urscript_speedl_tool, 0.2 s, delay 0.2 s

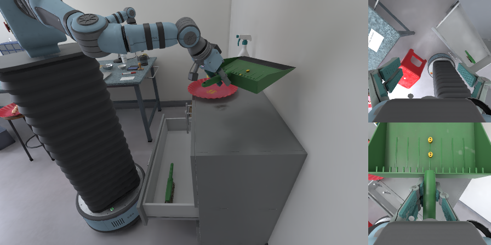R 124 254 613, 53 77 36, 56 0 -83, 20. L -356 279 1331, 0 100 0, 67 0 -75, 120. Camera 1028, -5 57 82, 100 8 0

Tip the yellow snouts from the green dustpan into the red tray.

speedl(in_tool([-0.107, -0.194, 0.069, 0.32, 0.03, -0.35]), a=5) # right
rq_move(255) # right
speedl(in_tool([0.000, 0.000, 0.000, 0.00, 0.00, 0.00]), a=5) # left
rq_move(0) # left
